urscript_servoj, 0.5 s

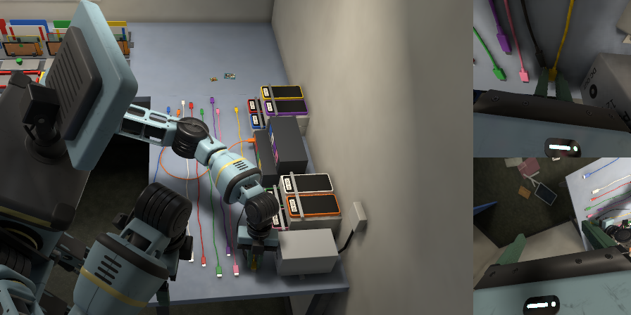R joints 149 48 -82 102 -60 114 -118, 419 -249 382, 0 0 -100, 0 100 0, 110. L joints 102 6 -80 56 83 -76 -41, 611 -10 14, 1 -26 -97, 100 3 0, 15. Torso joints 405. Base. Camera 523 -656 1184, 0 67 -74, 100 7 7
servoj([2.5941, 0.8381, -1.4393, 1.7874, -1.0525, 1.9932, -2.0538]) # right
rq_move(0) # right
servoj([1.7721, 0.1047, -1.4029, 0.9793, 1.4463, -1.3339, -0.7104]) # left
rq_move(221) # left
set_torso([0.405])
set_base([0.000, 0.000, 0.0000])

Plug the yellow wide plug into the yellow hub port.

servoj([2.5946, 0.8372, -1.4392, 1.7874, -1.0521, 1.9932, -2.0528]) # right
servoj([1.8413, 0.1779, -1.3611, 1.1433, 1.4295, -1.4102, -0.4219]) # left
rq_move(255) # left
set_base([0.000, 0.000, -0.0004])
